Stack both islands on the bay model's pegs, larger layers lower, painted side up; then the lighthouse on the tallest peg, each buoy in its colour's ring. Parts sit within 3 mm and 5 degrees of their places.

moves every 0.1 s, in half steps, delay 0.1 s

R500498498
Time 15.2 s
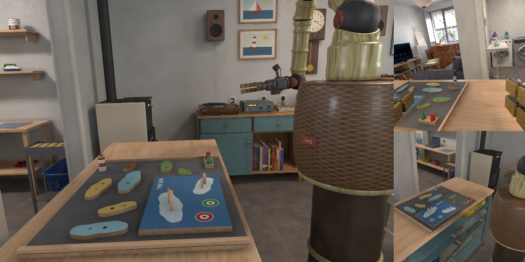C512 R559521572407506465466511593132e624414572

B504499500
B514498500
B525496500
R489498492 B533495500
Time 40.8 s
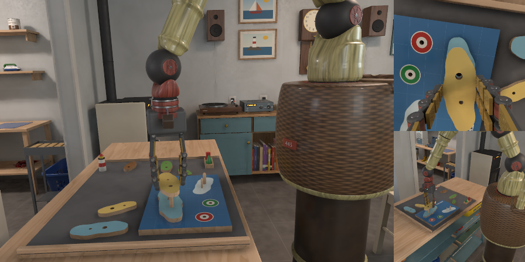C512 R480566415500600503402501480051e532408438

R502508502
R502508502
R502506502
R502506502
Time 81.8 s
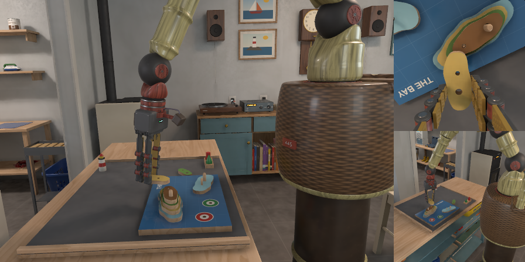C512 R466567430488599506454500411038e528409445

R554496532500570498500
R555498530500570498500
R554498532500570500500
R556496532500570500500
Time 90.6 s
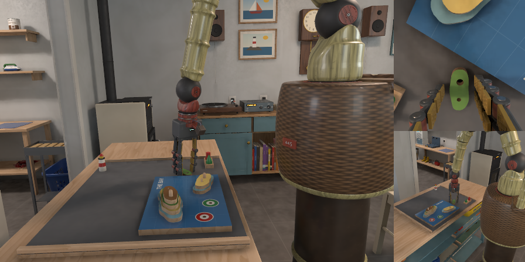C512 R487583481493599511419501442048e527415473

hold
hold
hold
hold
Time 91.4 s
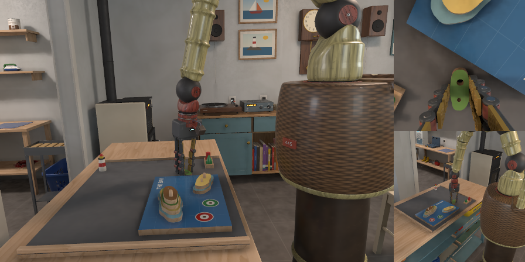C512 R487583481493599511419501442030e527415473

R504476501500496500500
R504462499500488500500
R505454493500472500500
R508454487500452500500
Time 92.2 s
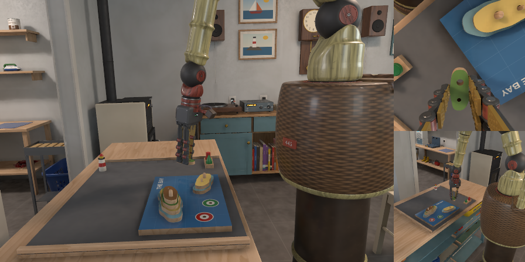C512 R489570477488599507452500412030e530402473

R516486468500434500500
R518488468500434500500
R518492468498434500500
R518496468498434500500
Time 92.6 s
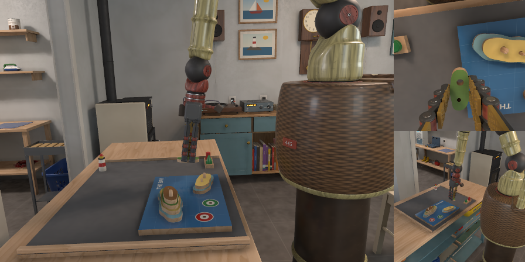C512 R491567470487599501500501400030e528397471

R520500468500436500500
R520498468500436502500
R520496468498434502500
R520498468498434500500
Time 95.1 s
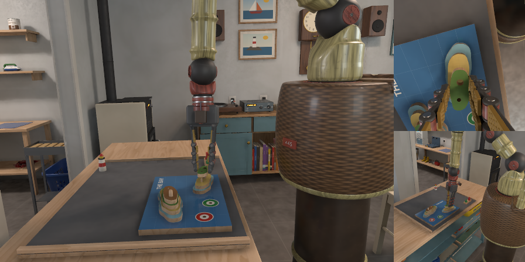C512 R502569447498599486598499481030e521397460

R501508504
R504508503
R506508501
R504510501502500502500
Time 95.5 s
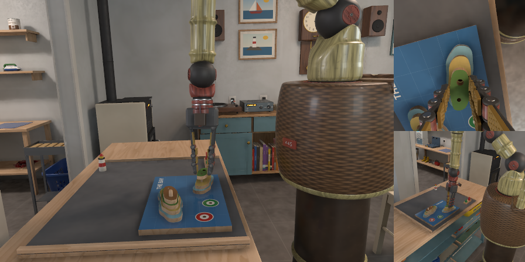C512 R502571448498599486598499481030e520399460

R504510501
R504510501
R502508500
R506508501
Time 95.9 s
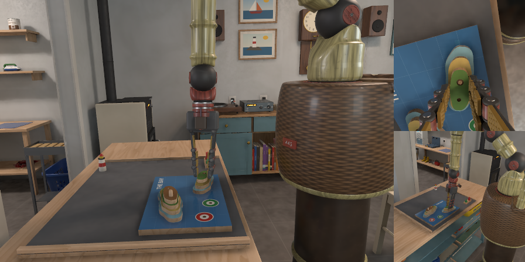C512 R501574448497599487598500481030e519401459

hold
hold
R504500503500500500517
hold
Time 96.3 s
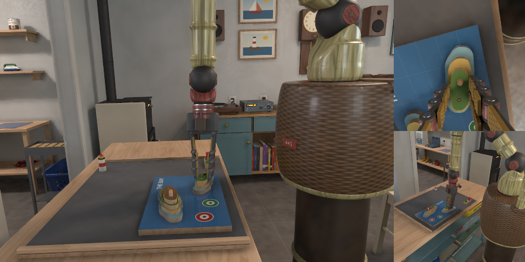C512 R502575448497599487598500481030e519402459

hold
hold
R504500501
hold
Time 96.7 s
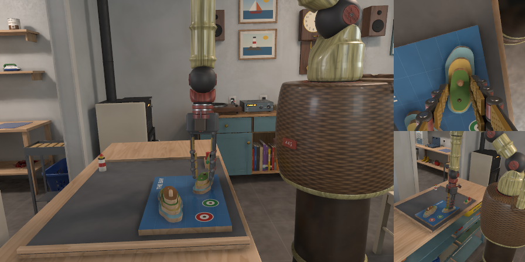C512 R501575448497599487598500481040e519402459

R504494501
R504478503
R495462507501496504500
R463454523506484513500
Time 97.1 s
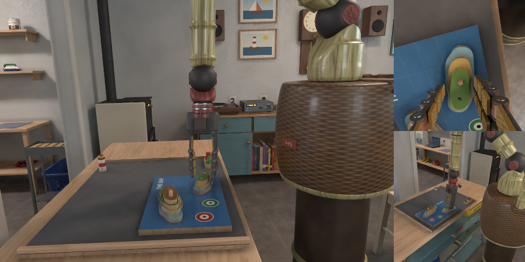C512 R501573448497599487598500481047e519401459

R434456538513472520500
R424472542517466522500
R426486542517466521500
R425492544521464523500
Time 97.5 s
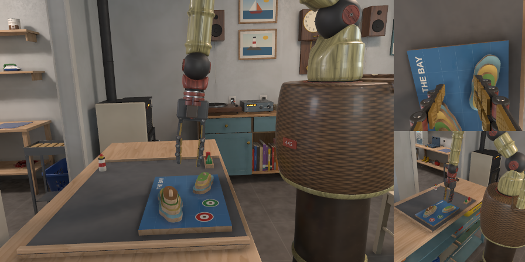C512 R489565455487599494599513499047e524394462

R413494549527458528500
R404494554534452529500
R402494555538450529500
R402498553541452528500
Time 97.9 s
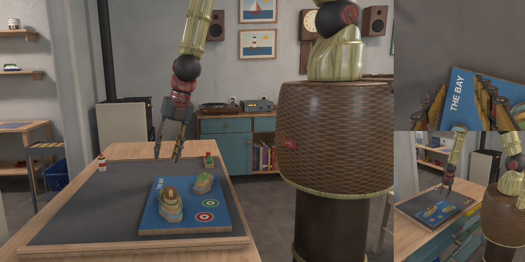C512 R470564465470595506591527532047e531400466

R402498555543454524500
R400496555545456522500e471552504
R396496557547458523500
R398498555546462520500
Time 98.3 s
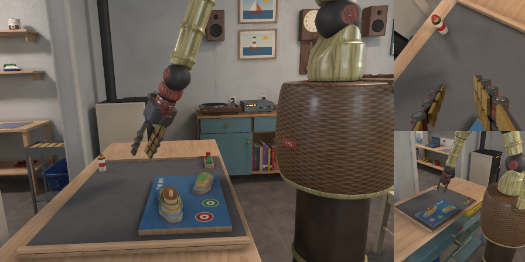C512 R448563477450584520568524569047e531411468

R400494553544466516500
R413494549537474513500
R437496536527484510500
R465496521515490506500
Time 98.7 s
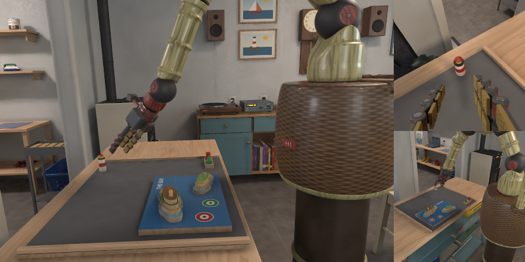C512 R427563489436570530547505588047e523422471

R487496508
hold
hold
hold
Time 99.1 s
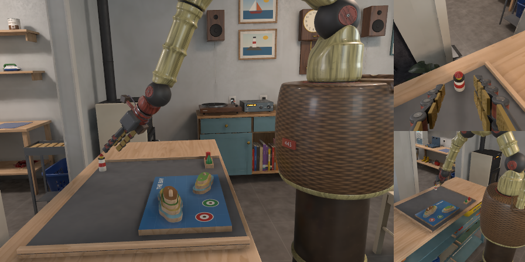C512 R422563492433567531543500590047e522425472

hold
R502496498
R502494498
R503494496
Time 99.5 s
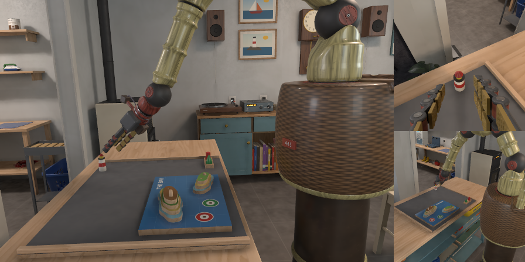C512 R422563492433567532543500590047e521425472

hold
R502496498502500500500
hold
R502496500
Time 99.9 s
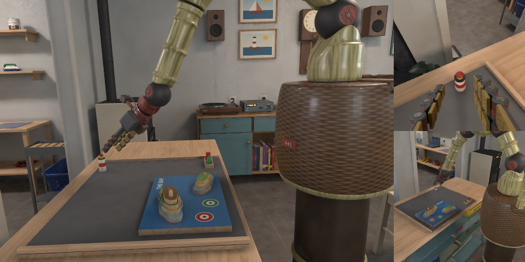C512 R422563491433567532543500590047e521425471

R497502504
R489510507
R478524511
R468538516
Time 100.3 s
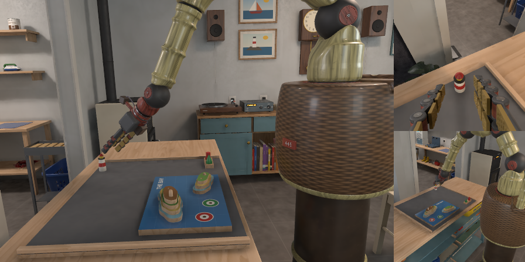C512 R420564492433567532543500590047e520427472

R463546517
R468550516
R476538513
R487526508
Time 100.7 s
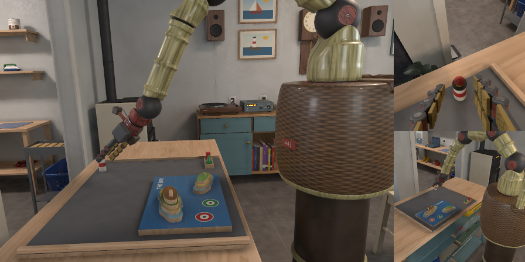C512 R412575496433567532543500590047e515438474

R494512503
R496506501
hold
hold
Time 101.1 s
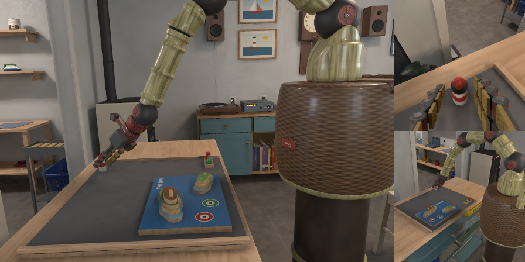C512 R410579497433567532543500590047e513444475

hold
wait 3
R504494501
hold
hold
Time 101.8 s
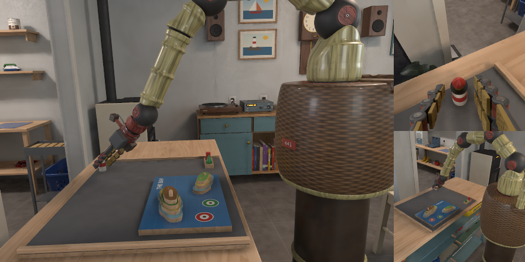C512 R410580497433567532543500590047e513444475

hold
R502496498500500500466
hold
hold
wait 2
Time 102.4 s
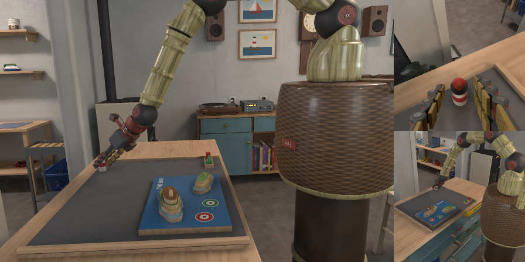C512 R409580497433567532543500590046e513444475

hold
hold
hold
hold
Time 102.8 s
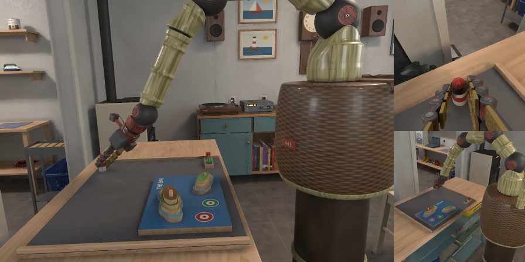C512 R409580497433567532543500590025e513444475

hold
R504492501
R504486501
R504474499
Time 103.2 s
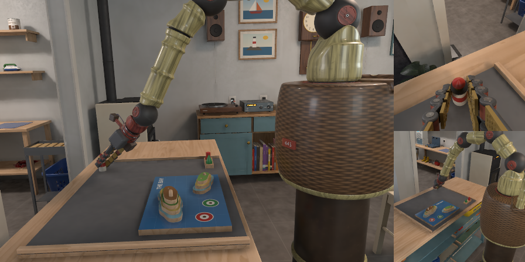C512 R410579497433567532543500590024e513444475

R504458497
R514440488
R529424468
R550424444500500500500
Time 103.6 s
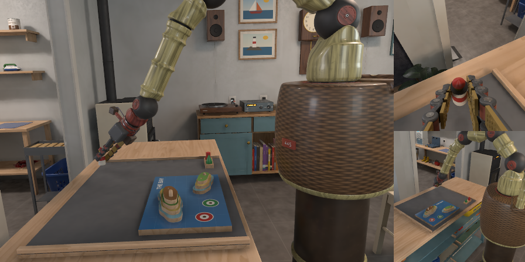C512 R410572496433567532542500591024e515436474

R566440426
R576462415
R579480410500498500500
R579492408
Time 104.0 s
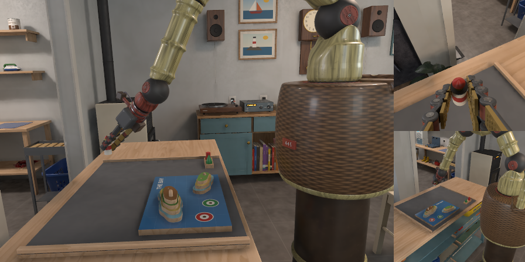C512 R423559482432566532542500591024e523422465

R581498408
R581498408
R581500408
R581498406500498500500
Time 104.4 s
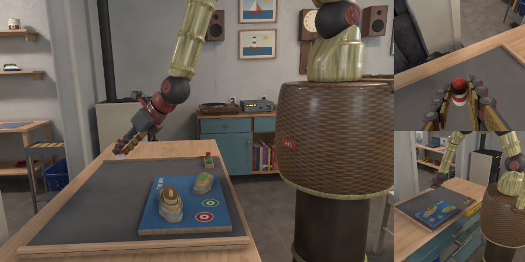C512 R439558462432566531541500591024e530417452

R583500408
R581498410
R579500410500498498500
R579500408
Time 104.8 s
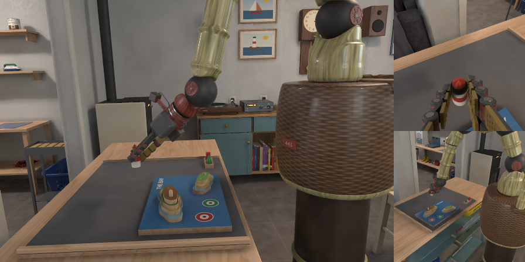C512 R456558441431566530541500591024e539414438

R579500408
R578500412
R574502415
R564504426500498500500
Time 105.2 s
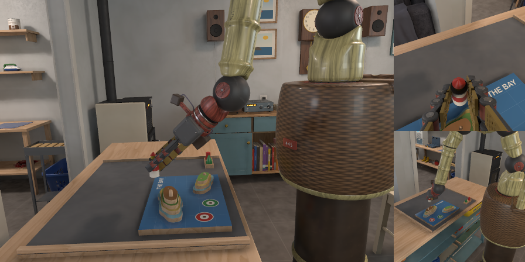C512 R472558421431566530540499592024e548413423

R547508448
R526508471
R509504491
hold
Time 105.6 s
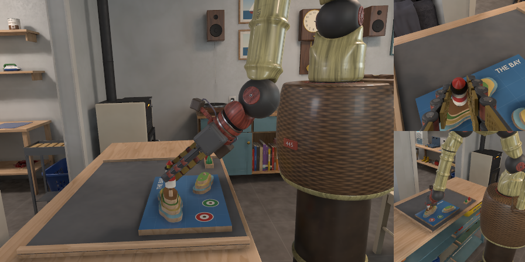C512 R482560409431566530539499592024e554415414

hold
hold
R502496500
R502496500
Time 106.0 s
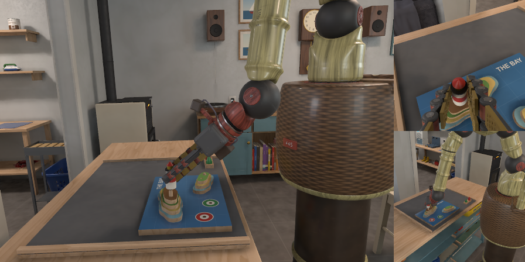C512 R482560408431566530539499592024e555415414

hold
hold
R499498506
R499498508
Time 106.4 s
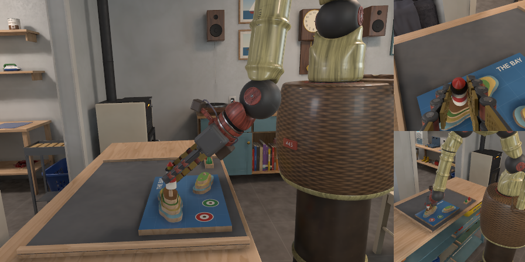C512 R482560408431566530539499592024e555415414

hold
hold
hold
R502498502
R500502502498500500500
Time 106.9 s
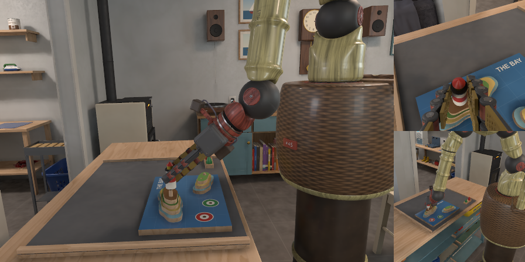C512 R482560409431566530539499592024e554415414

R500506502
R500506502
R502506502
R502504502
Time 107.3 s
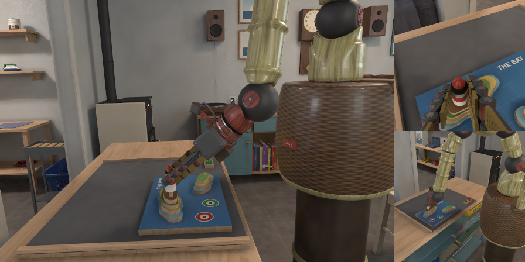C512 R482562409431566529539500592024e554417414

R502506502
R502506502
R501506504
R500506502
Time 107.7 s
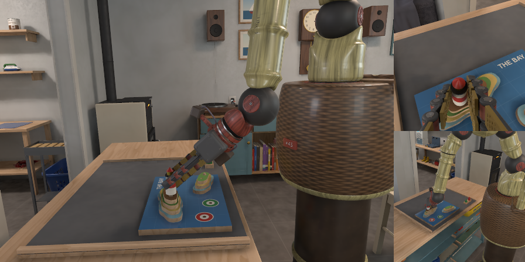C512 R482564409431566529539500592024e553418413

R502506502
R501504504
R501502504
hold
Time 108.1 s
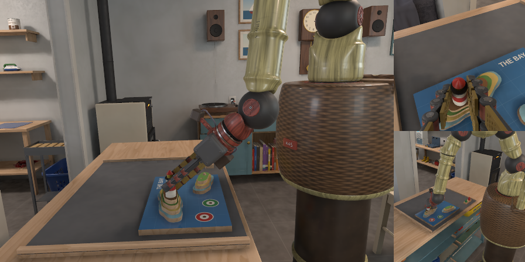C512 R482566409431566529539500592024e553420413

hold
R502498502498500498521
hold
hold
R502498502500500500500
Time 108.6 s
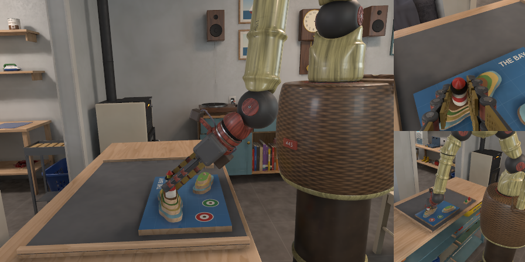C512 R482566409432567529539500592024e553420413

R502498502
hold
R501496504
hold
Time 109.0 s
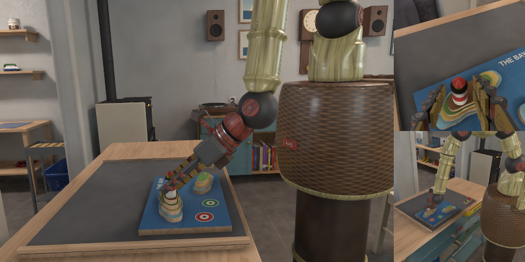C512 R482566408432567529539500592046e553420413

R504492503
R510478499
R519454496
R531424496500502500500
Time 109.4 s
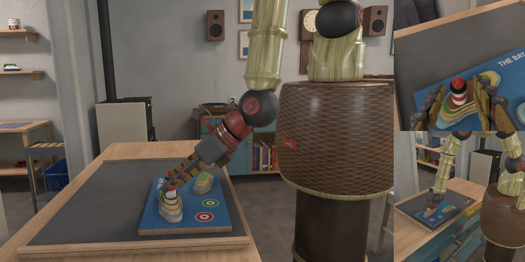C512 R483565408432567529539500592046e554418413

R542404506500506500500
R545410538500508500500
R542434574500512498500
R532466605499514496500
